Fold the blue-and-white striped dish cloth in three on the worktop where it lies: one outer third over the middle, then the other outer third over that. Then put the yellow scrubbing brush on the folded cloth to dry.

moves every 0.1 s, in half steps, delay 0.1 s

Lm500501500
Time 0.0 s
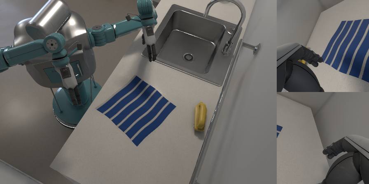C559 R438712378500600500533500405096t515488623i521606624m504606625e360685393 L518727449500600500467500594096t515512623i521394624m504394625e520735515

R506512503500490500500t500506501i500494501m500494500 L497508497499502501500t500494501i500506501m500506500
R513532507500476500500t500511501i500489501m500488500 L492522492497506503500t500489501i500511501m500512500
R523556511500460500500t500511501i500488501m500488500 L484538487497510506500t500489501i500512501m500512500e493524518
R528572514499448499500t500512500i500488500m500488500 L480550483496512507500t500487500i500512500m500512500e490532521
R534584517499440499500t500512500i500489500m500488500 L477558477494514508500t500488500i500511500m500512500
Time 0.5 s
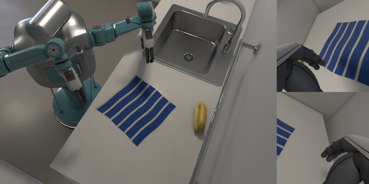C559 R442720380500600500552500414081t515499624i521594626m504595625e359688389 L515733447497600498472501596081t515501624i521406626m504406625e518737517

R535588518500436500500t500512500i500489500m500488500 L475562477493516510500t500488500i500511500m500512500
R535590518500434500500t500513500i500489500m500488500 L476562479494516511500t500487500i500511500m500512500
R535590518501434499500t500512500i500489500m500488500e500542475 L477562477494516511500t500488500i500512500m500512500e483528523
R534586517501438499500t500510500i500490500m500490500e494512492 L476560479494516511500t500490500i500510500m500507500e486530514
R531578517500442497500t500502500i500495500m500495500e516586467 L477556480494514508500t500498500i500506500m500505500e492518508
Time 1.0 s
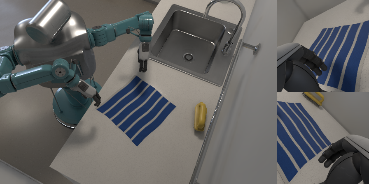C559 R451744385500600500591500458045t515517624i521577626m504577625e358703379 L509749440487599495486503599044t515483624i521424626m504424625e514745524

R528570517500448497500t500502500i500497500m500497500 L482548484496512507500t500498500i500503500m500503500
R524564507501456499500t500499500m500499500 L484544482497512508500t500501500i500502500m500501500
R520544509499466499500t500505499i500495499m500497499 L487532487497508506500t500494499i500505499m500502499
R514536511500474500500t500502500i500499500m500499500 L489524494499506504500t500498500i500500499m500501500
R510526504500484500500t500504500i500497500m500498500 L494516494t500496500i500502500m500502500
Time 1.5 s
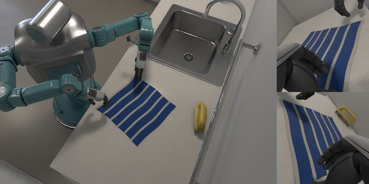C559 R458760389502600499600498498035t515521624i521570625m504572625e362720373 L504760437481598493495506600035t515479624i521430625m504427625e512749527

R506512500500492500500t500501500i500502500m500501500 L499508496499502501500t500501500i500497500m500500501
hold
Rt500499500m500501500 Lt500501500i500498500
hold
R499502499 L500504500
R497516500 L499518501
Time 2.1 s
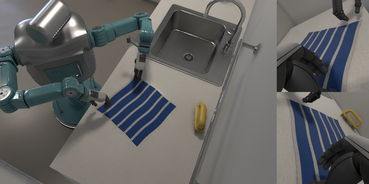C559 R459762389502600500600498503035t515522624i521572625m504572625e363724373 L503762436479598493497506600036t515478624i521428625m504428626e511749527

R499534501 L497534503
R500542500 L499540501
R500540500 L500540500
R500532500 L500534500e490520504
R500526500 L500524500e493522501
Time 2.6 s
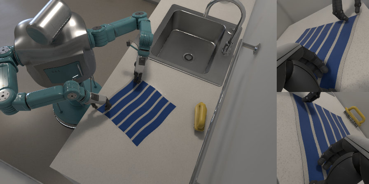C559 R458770389502600500600498503035t515522624i521572625m504572625e363727372 L503770436479598493497506600036t515478624i521428625m504428626e509751530

R500518500 L500520500
hold
hold
Rt501499501
Rt501498501 Lt499502501m500501500
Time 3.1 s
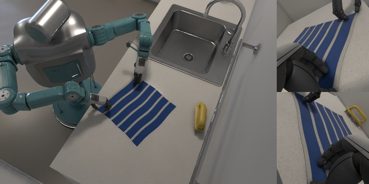C559 R458771389502600499600498503035t514523624i521572625m504572625e363728372 L503771436480598493497506600035t516478624i521428625m504428625e509753529

R503514497t501503501i500496500m500495500 L500516497t499497501i500504500m500505500
R506510497501500499500 L500512494499500501500
R507510499t501504500i500496500m500495500 L501510493m500505500
R510510499t501505500i500496500m500495500 L500510492496500501500t500495500i500504500m500506500
R510510499t501506500i500496500m500495500 L500510492493500501500t500494500i500504500m500505500
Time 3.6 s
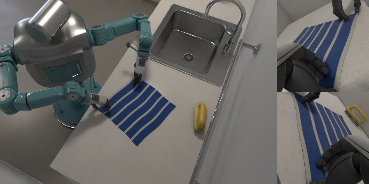C559 R459771389501600500600499503030t515523625i521568625m504567625e363728372 L503771436480598494497506600031t515478625i521432625m504433626e509753528

R510510499500500497500i500496500m500495500 L503512492t500493500m500505500
R508510500t500506500i500496500m500495500 L503512492494500500500i500504500m500506500
R508510500t500507499i500496500m500495500 L501512490493500499500t499494499i500504500
R510510499t500507499i500496500m500495500 L500512492t498494499i500504500m500506499
R510510499500500497500t501507499i500496500m500495500 L501512493496500501500t498494500i500504500m500506500
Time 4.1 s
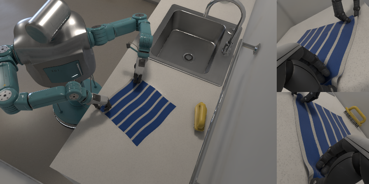C559 R461771389502600500600498503018t514528625i521562625m504559625e365728373 L503771434480597489497510599017t517472624i521438625m505441626e509754529

R508510500i500496500m500495500 L503510492i500504500
R508510500i500495500m500495500 L503510492t498497500i500505500m500505500
Rt500503500i500495500m500495500 L501510493t498496500i500505500m500505500
Rt500503500i500495500m500495500 Lt498496500i500505500m500505500
R499502501t500504500i500495500m500495500 L496502501i500505500
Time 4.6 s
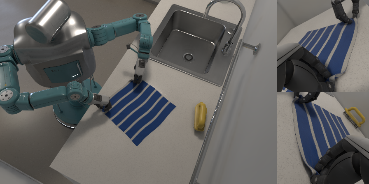C559 R462771389504600500600496503006t515533624i521555625m504552626e366728373 L503771432480597488497512599003t516465624i521444625m505450625e509754528

R496492504t500504501i500495500m500495500 L489492508t499496500i500505500m500503500
R494488506t500504500i500495499 L486490508t500495500i500506499
R496490504t500505500i500494498 L493492504t500494500i500506499
Rt500507500i500496499 L499496501t500497499i500503499m500501499
Lt501485495i499510496m500506497
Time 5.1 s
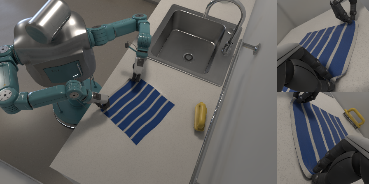C559 R461769390504600500600496503000t515536625i521550625m504548626e365727373 L501769433480597488497512599000t515464626i521449626m504451626e509754529

Ri500498499 Lt502474489i498517493m500510495
Rt502515495i499491497m500495497 Lt503467485i497521490m501512494
Rt503526489i498484493m501491495
Rt504532484i497479490m501489493
Rm501492495
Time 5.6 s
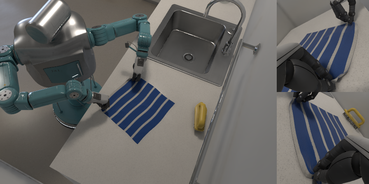C559 R461769390504600500600496503000t513541625i520551626m505545625e365727373 L501769433479597488497512599000t516463625i521450626m503455624e509754529

Rt505529486
hold
hold
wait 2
R489500508500496500500 L490500510500496500500
R482498513503494500500 L483498517500490500500
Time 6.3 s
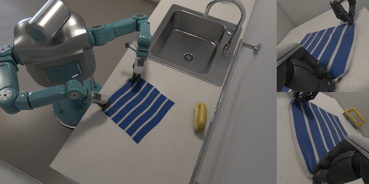C559 R461769390504600500600496503000t514542624i521550626m504544624e365727373 L501769433479597488497512599000t516463625i522450626m503455624e509754529

R492484503507512499500 L492482506501478496500
R511468486513538496500 L510468490504464493500
R530462476517558492500 L528464477507452493500
R541466470520570486500 L538468470508442492500
R548478460518576482500 L542478463510436490500
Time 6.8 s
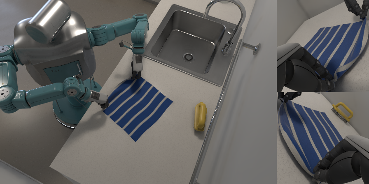C559 R462764389508599507598494481000t514543624i521550626m504544624e364724373 L502764433487598486472509596000t516463625i522450626m503456624e511751527

R552490453516578479500 L542490458510436490500
R554504449513576479500 L544504456510436493500
R554516452510574476500 L545518458511436494500
R547530459506572475500 L540530460513438496500
R537536466503566477500 L533534468510444496500
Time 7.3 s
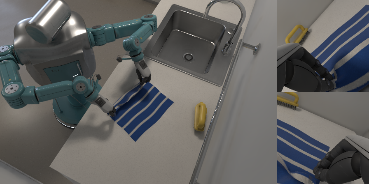C559 R477762377532595507561485422000t513545623i521549625m503545624e374722378 L514762423500600493425505566000t516463625i522450626m503456624e523737507

R521524482501542484500 L520524480506466497500
R508510494
Rt502496501i500502500m501505501 L500502500500498500500
hold
Rt502500500i500499499m501503500
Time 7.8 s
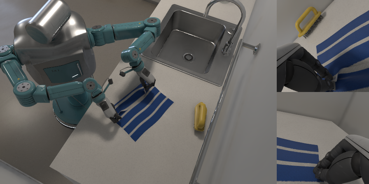C559 R482766372543590497532481407000t513545623i521549625m503546625e381726382 L519767418503600498410504544000t516463625i522450626m503456624e526732495

Rt503516494i499488495m501496498
Rt502513495i499489496m500497498
Rt501503499i499496499m500500499
Rt501499500i499498499m499501500
Ri499498499
Rt501500499
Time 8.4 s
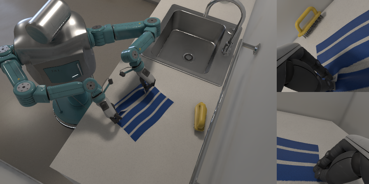C559 R482766372543590497532481407000t514544624i522551626m504550625e381726382 L519767418503600498410504544000t516463625i522450626m503456624e526733496

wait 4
Ri500499499
hold
Rt500501499m501500500
hold
Ri500498500
hold
Rt500501500
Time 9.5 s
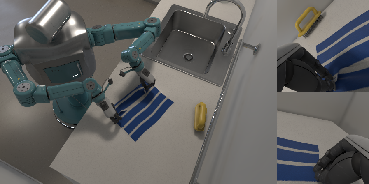C559 R482766372543590497532481407000t514543622i522551625m504550625e381726382 L519767418503600498410504544000t516463625i522450626m503456624e526733496

hold
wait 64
R501494499500496503500
R501488499500490506500t500497500i500502500m500503500
R499484501501484507500t500488501i501511501m500508500
R494486506501482510500t500480501i500519501m500518501
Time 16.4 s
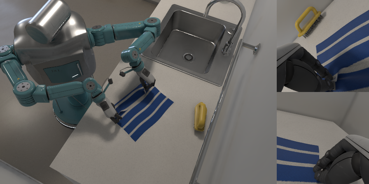C559 R482765372541591498536482408000t514542623i522551626m504550625e381725382 L519767418503600498410504544000t516463625i522450626m503456624e526733496

R490492507503482511500t500482501i500517500m500514500
R490496507504484513500i499511499m500513500
R490500507504484510500
R493504507503486508500i499502500
R494512503503490506500t501500500
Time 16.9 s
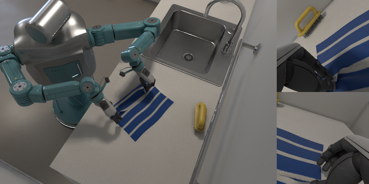C559 R480763374532595506551489415032t514522624i522570625m504569625e379723381 L519767418503600498410504544000t516463625i522450626m503456624e526733496

R497518500503494503500
R500522500t501501501i500499500
R500522500
R500518500
R500514500t500501500
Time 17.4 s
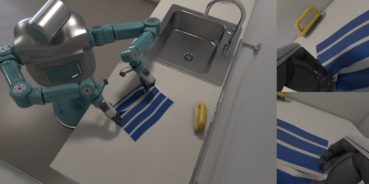C559 R479768375529595510556491417033t515522625i521570626m504570625e378726380 L519767418503600498410504544000t516463625i522450626m503456624e526733496

R500508500
hold
hold
R500500500499500499500t500504500i500496500m500498501
R500502500t500506500i500494500m500496501
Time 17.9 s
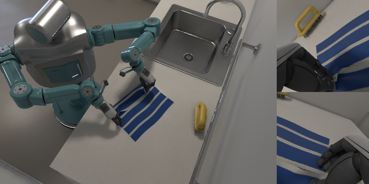C559 R479770375529595509556491417032t515523625i521570626m504570625e378726380 L519767418503600498410504544000t516463625i522450626m503456624e526733496

R499502501497500497500i500494500
R499500501496500499500t500505500i500494500m500494500
R499500501496500499500t500505500i500494500m500494500
R500500500494500497500t500505500i500494500m500494500
R500500500496500496500t500505500i500493500m500494500
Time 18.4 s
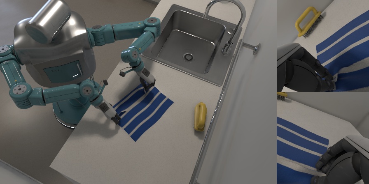C559 R479770375531595506556487418016t515531625i521561626m504563626e378726380 L519767418503600498410504544000t516463625i522450626m503456624e526733496

Rt500505500i500493500m500494500
Rt500505500i500493500m500494500
Rt500505499i500493499m500494499
Rt500505499i500493498m500494499
Rt500505500m500494500
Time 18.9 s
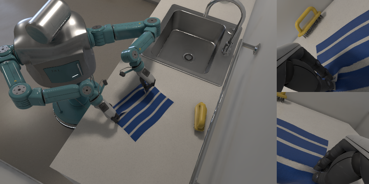C559 R479770375532595505555486418000t515538624i522552626m504554625e377727379 L519767418503600498410504544000t516463625i522450626m503456624e526733496

Ri499495499m500495500
Rt500506500m500495500
R506494494i499498499m500499499
R513490490t501515495i499492497m500495497
R523488483t503526489i498484493m501491495
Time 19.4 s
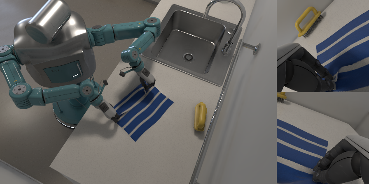C559 R480769374532595505555486418000t515539626i521551626m504550626e377726380 L519767418503600498410504544000t516463625i522450626m503456624e526733496

R528490477t504532484i497479490m501488494
R531498475t504531485
R527506476499500499500
R517506486
hold
